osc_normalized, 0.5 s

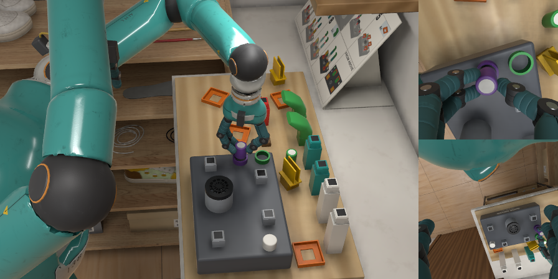R 216 44 401, 0 0 -100, 0 100 0, 126, tips 0 -75 146, 12 74 147, -12 74 147. L 436 268 118, -2 2 -100, 99 -13 -2, 17, tips 0 17 145, 12 -17 147, -12 -16 146. Base. Camera 495 -622 1030, -10 70 -71, 99 14 0

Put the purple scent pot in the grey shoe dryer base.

[0.000, 0.000, 0.000, 0.000, 0.000, 0.000, -1.00, 0.000, 0.000, 0.000, 0.000, 0.000, 0.000, 0.000, 0.000, 0.000, -0.001, 0.003, -0.025, 0.000, 0.000, 0.000, 0.97, 0.000, 0.000, 0.000, 0.000, 0.000, 0.000, 0.000, -0.006, 0.006, 0.000, 0.000, 0.000]
